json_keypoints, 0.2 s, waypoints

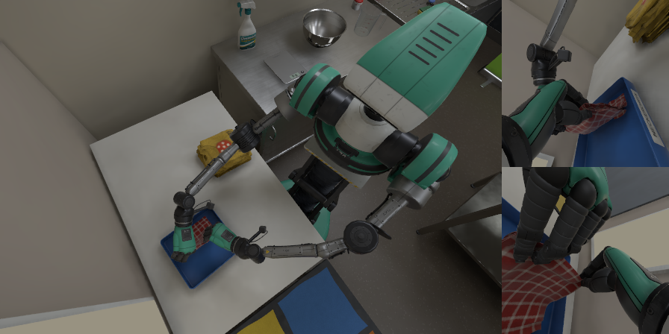R 703 -197 948, 51 -1 -86, 38 90 22, 0, tips 8 40 125, 18 49 125, 3 53 128, -13 47 121, -27 49 109. L 580 -178 936, 35 -43 -83, 5 89 -45, 0, tips 14 -41 125, 19 -54 127, 3 -51 127, -13 -48 122, -28 -49 109. Base. Camera 639 19 1916, -35 -26 -90, -68 74 5
{"right": {"points": [641.1, -196.1, 1051.0, 699.0, -205.9, 945.8, 706.5, -187.8, 950.2], "thumb": [8.1, 39.9, 124.9], "index": [17.6, 49.2, 125.0], "middle": [2.5, 53.2, 127.8], "ring": [-12.6, 46.6, 121.2], "little": [-27.2, 49.2, 109.1]}, "left": {"points": [538.1, -126.0, 1036.0, 580.3, -169.0, 931.7, 579.4, -186.8, 940.6], "thumb": [14.4, -40.7, 125.3], "index": [19.2, -54.3, 126.5], "middle": [2.8, -51.0, 127.4], "ring": [-12.6, -47.6, 122.0], "little": [-27.6, -49.0, 109.4]}, "base": [0.0, 0.0, 0.000]}

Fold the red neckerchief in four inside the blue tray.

{"right": {"points": [638.5, -212.9, 1073.1, 696.6, -222.6, 968.0, 704.1, -204.5, 972.4], "thumb": [17.8, 67.3, 113.7], "index": [19.1, 35.8, 119.2], "middle": [4.9, 41.6, 122.1], "ring": [-12.5, 46.5, 121.1], "little": [-28.0, 49.8, 109.1]}, "left": {"points": [536.5, -141.7, 1058.1, 578.7, -184.3, 953.6, 577.8, -202.9, 962.9], "thumb": [17.3, -67.6, 113.8], "index": [19.4, -38.0, 120.1], "middle": [4.6, -40.6, 121.8], "ring": [-12.5, -47.3, 121.8], "little": [-27.5, -49.0, 109.4]}}
